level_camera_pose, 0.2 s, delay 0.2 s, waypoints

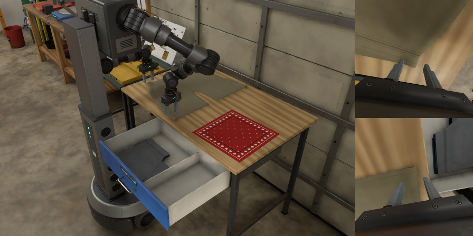R -59 1023 1562, 0 100 0, -78 0 -62, 50. L -226 1017 1966, 0 100 0, -78 0 -62, 52. Base. Camera 1226, -1 56 83, 100 3 0
R485756641500600500422500438050 L443754742500600500422500438052 B500500500

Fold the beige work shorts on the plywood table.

R485757641500600500422500438050 L444756742501600501422501438052 B499500500
